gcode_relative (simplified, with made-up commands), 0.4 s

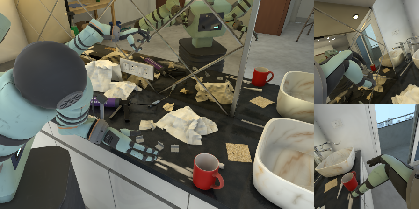R 444 -103 222, 82 28 -51, 32 -95 -2, 81, tips 13 -10 103, 18 89 104, 3 90 105. L 524 327 345, 63 -29 -72, -77 -33 -55, 19, tips 14 -18 90, 14 -61 92, 5 -37 63. Camera 383 -553 649, 17 82 -55, 98 -21 -1

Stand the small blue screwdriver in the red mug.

T2 G91 G1 X21.8 Y1.8 Z-59.2 A13.2 B5.4 C-9.0 S17.7
